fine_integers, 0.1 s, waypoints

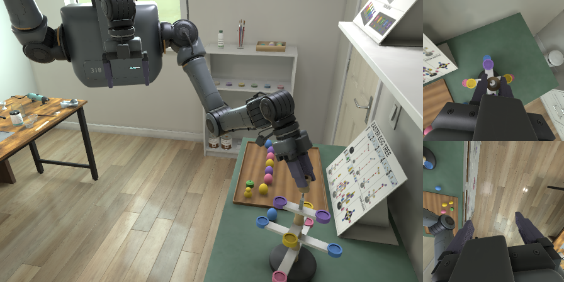R 316 55 522, 0 0 -100, 0 -100 0, 94. L 620 498 323, 44 29 -85, 54 -84 0, 27. Base. Camera 1252 145 816, -87 14 -48, 17 99 -1
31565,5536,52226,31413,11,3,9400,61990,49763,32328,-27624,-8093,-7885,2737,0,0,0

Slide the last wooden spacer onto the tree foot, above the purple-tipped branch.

31570,5532,52179,31413,6,0,9400,61725,49791,29789,-27511,-8259,-7895,1346,29,17,-2
